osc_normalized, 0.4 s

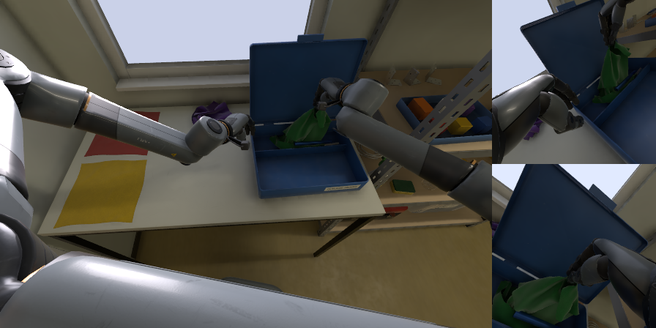R 714 -128 1008, 29 13 -95, 92 23 32, 0, tips 15 40 125, 24 49 124, 6 52 126, -13 47 121. L 575 84 951, 22 -28 -93, -96 10 -26, 24, tips 17 -27 124, 25 -67 125, 6 -67 124, -14 -67 121. Base. Head 10 56. Camera 121 12 1478, 55 10 -83, 17 -99 0

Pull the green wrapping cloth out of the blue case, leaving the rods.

[0.050, 0.013, 0.065, 0.011, -0.068, -0.013, 0.99, 0.000, 0.000, 0.000, 0.000, 0.000, 0.000, 0.000, 0.000, 0.000, 0.000, 0.000, 0.000, 0.000, 0.000, 0.000, 0.000, 0.000, 0.000, 0.51, 0.000, 0.000, 0.000, 0.000, 0.000, 0.000, 0.000, 0.000, 0.000, 0.000, 0.000, 0.000, 0.000, 0.000, 0.000, 0.000, 0.000]
